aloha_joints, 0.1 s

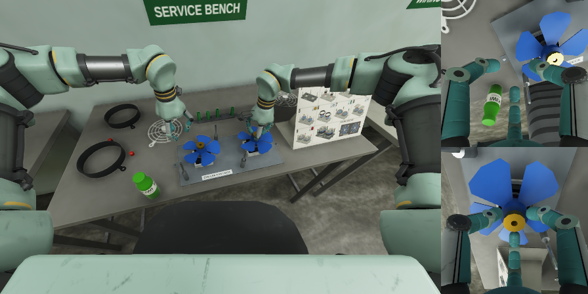R joints 104 28 -118 90 -101 82 -134, 543 -157 116, 0 0 -100, 98 -21 0, 40, tips 0 -28 147, 24 14 147, -24 14 146. L joints 105 35 -106 102 -109 97 -33, 499 164 175, 0 0 -100, 36 -93 0, 48, tips 0 32 146, 28 -16 146, -28 -16 147. Torso joints 474. Base. Head 0 52. Camera 103 0 583, 62 0 -79, 0 -100 0
[1.832, 0.604, -1.843, 1.781, -1.902, 1.688, -0.578, 0.34, 0.000, 0.032, 0.146, 0.028, -0.016, 0.146, -0.028, -0.016, 0.147, 1.813, 0.482, -2.052, 1.577, -1.761, 1.431, -2.334, 0.28, 0.000, -0.028, 0.147, 0.024, 0.014, 0.147, -0.024, 0.014, 0.146, 0.474, 0.000, 0.000, 0.000, 0.001, 0.902]

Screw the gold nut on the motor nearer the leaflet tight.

[1.832, 0.604, -1.843, 1.781, -1.902, 1.688, -0.578, 0.34, 0.000, 0.031, 0.146, 0.027, -0.016, 0.146, -0.028, -0.016, 0.147, 1.828, 0.475, -2.076, 1.574, -1.735, 1.410, -2.848, 0.22, 0.000, -0.023, 0.147, 0.019, 0.011, 0.147, -0.020, 0.012, 0.146, 0.474, 0.000, 0.000, 0.000, 0.001, 0.902]
